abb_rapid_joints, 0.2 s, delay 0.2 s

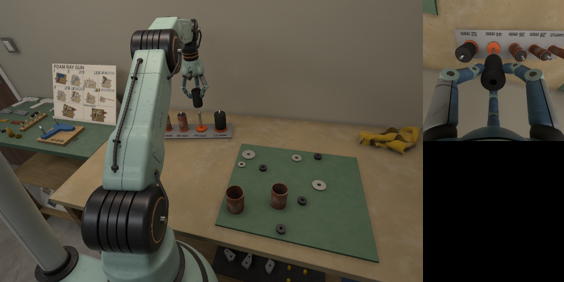R joints -11 48 49 -1 78 -61, 642 126 199, 0 0 -100, 30 95 0, 36, tips 0 -26 146, 23 13 146, -22 13 146. Torso joints 300. Base. Camera -204 -253 664, 73 29 -62, 30 -95 -9
MoveAbsJ [-11.3,47.9,48.6,-1.5,77.6,-60.9], vmax, fine, tool0;
g_MoveTo 36.0;
Set_thumb [0.0,-26.5,145.6];
Set_index [22.5,12.7,146.2];
Set_middle [-22.2,12.9,145.8];
Set_torso [300.0];
Set_base [0.0,0.0,0.0];

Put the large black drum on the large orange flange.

MoveAbsJ [-11.2,48.0,49.6,-1.4,76.4,-61.0], vmax, fine, tool0;
g_MoveTo 21.2;
Set_thumb [0.0,-7.0,136.9];
Set_index [-3.3,-2.2,131.3];
Set_middle [2.5,-1.1,131.9];
Set_base [0.0,-0.2,0.0];
